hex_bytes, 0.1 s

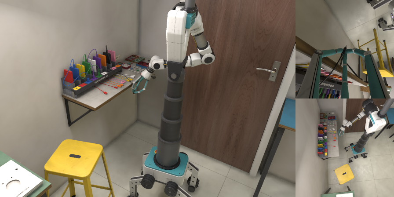R -65 975 1698, -54 84 -8, 1 -9 -100, 4, tips 0 -12 199, 5 3 198, -5 3 198. Base. Camera 1737, 2 52 85, 100 -4 0

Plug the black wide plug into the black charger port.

80D830793800800800EE8800800800800800800800800800800800800
